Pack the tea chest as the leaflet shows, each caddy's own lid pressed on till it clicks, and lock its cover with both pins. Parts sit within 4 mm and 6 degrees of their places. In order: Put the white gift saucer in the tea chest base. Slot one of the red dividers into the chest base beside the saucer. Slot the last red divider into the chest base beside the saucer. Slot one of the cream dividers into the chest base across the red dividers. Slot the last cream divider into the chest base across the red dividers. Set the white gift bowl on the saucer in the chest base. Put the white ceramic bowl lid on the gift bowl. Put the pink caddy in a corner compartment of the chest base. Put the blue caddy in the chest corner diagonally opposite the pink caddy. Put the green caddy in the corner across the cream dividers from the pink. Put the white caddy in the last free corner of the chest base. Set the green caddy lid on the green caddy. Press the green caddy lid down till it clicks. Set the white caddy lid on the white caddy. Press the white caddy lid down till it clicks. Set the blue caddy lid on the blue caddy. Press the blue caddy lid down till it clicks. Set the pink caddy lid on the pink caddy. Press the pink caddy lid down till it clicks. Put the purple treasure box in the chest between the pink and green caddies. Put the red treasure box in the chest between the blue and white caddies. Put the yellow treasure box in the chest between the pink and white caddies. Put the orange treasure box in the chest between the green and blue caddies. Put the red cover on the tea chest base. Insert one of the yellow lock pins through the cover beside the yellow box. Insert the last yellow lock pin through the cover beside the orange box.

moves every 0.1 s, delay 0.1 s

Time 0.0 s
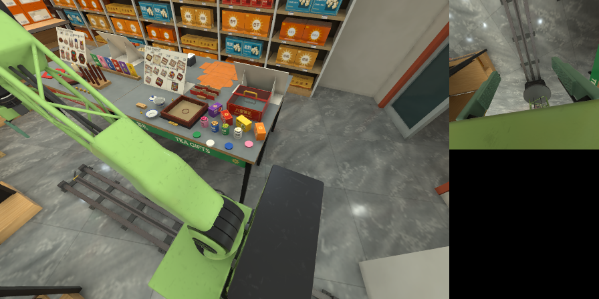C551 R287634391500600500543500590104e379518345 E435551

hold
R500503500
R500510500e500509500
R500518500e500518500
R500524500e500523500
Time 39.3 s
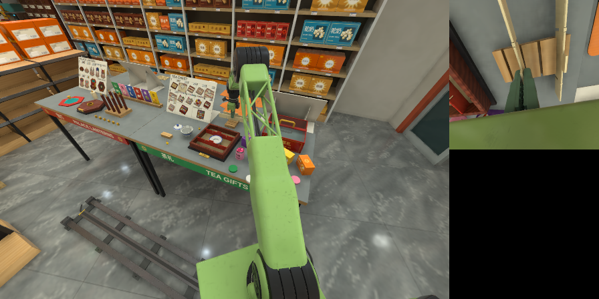C543 R515671519500600500534500594003e525548420 E484543

R483489480500481499500
R479494476500481499500
R480496475499481500500
R479496475499481500500
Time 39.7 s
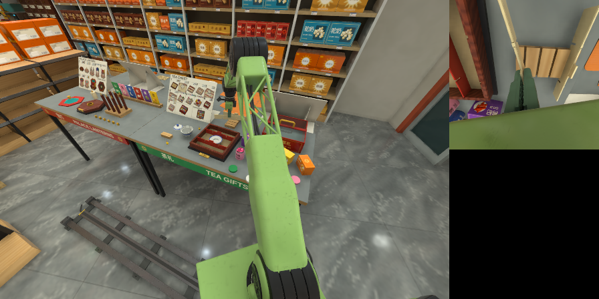C543 R507668509501600500507500600003e520540414 E484543

R480496475500481500500
R479495475500481500500
R479495474500481499500
R479496475500481499500
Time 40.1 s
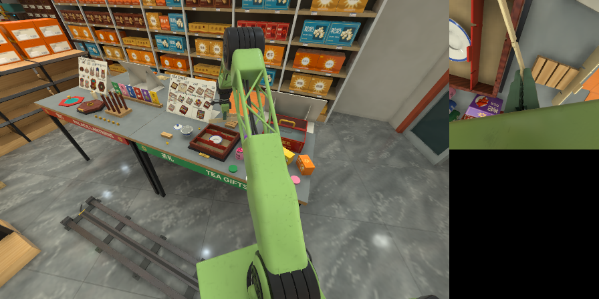C543 R498666498502600501478500598003e514532408 E484543

R479495475499481500500
R479496475499481500500
R479495475500481500500
R478495475500481500500
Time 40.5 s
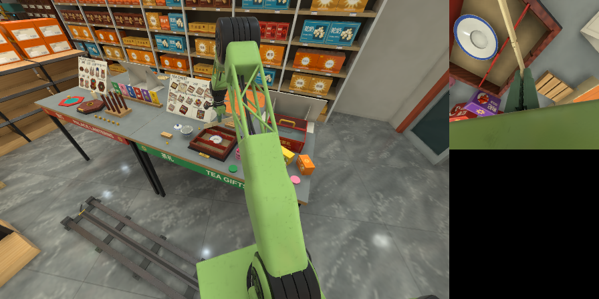C543 R489664488502600501452500587003e508526402 E484543

R480495475500481499500
R479496475500481499500
R479496475500481500500
R480496476500481500500
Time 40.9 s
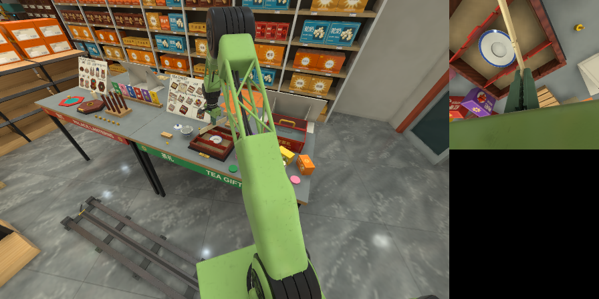C543 R480663477502600502429500570003e503520395 E484543

R481498477500482500500
R487507484500483500500
R493515492500485500500
R498517497500490500500
